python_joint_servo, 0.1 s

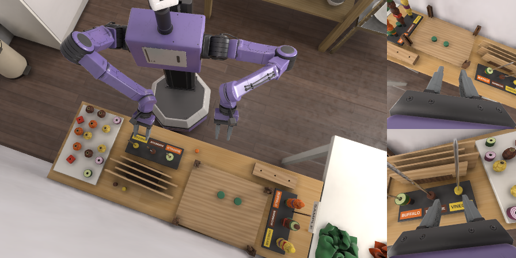R joints 142 10 43 126 -88 -64 -37, 484 -82 99, 66 -14 -74, -22 -98 0, 51. L joints 152 85 53 135 52 92 23, 473 301 249, 67 0 -74, 0 -100 0, 39. Torso joints 699. Base. Camera 701 207 1303, -23 -3 -97, -12 99 0
right.servo_j([2.486, 0.169, 0.749, 2.195, -1.536, -1.121, -0.643])
right.gripper.move(0.051)
left.servo_j([2.657, 1.484, 0.930, 2.351, 0.908, 1.601, 0.403])
left.gripper.move(0.039)
torso.move(0.699)
base.move(0.000, 0.000, 0.000)

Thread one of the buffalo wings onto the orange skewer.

right.servo_j([2.562, 0.369, 0.593, 2.350, -1.699, -1.086, -0.666])
left.servo_j([2.657, 1.482, 0.930, 2.350, 0.908, 1.602, 0.404])
